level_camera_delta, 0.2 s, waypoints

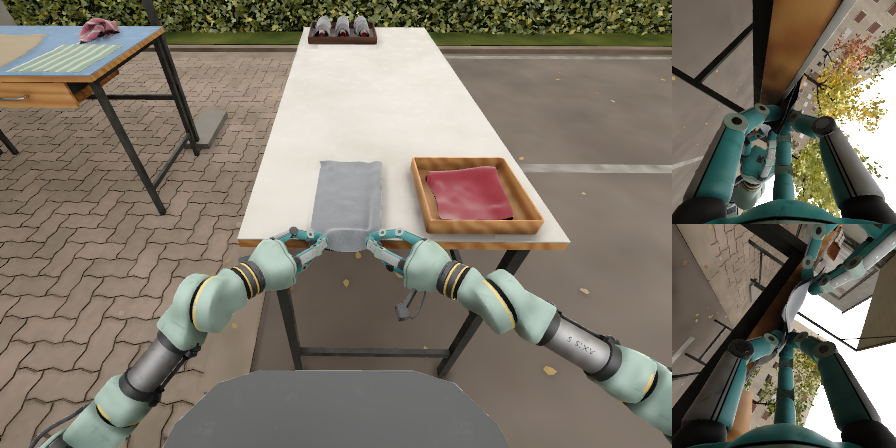R 76 465 410, -71 21 67, -15 -98 14, 0, tips 0 -8 148, 5 6 148, -6 6 148. L -36 466 418, 67 21 71, -56 -49 67, 0, tips 0 5 148, 11 -6 146, -5 -4 148. Base. Head 0 45. Camera 1299, 0 71 71, 100 0 0

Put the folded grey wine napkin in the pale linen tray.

R501496501495502502510t500518490i482486486m519486485 L499495502496500497509t500484491i482510489m521513485 B500500500 E500500
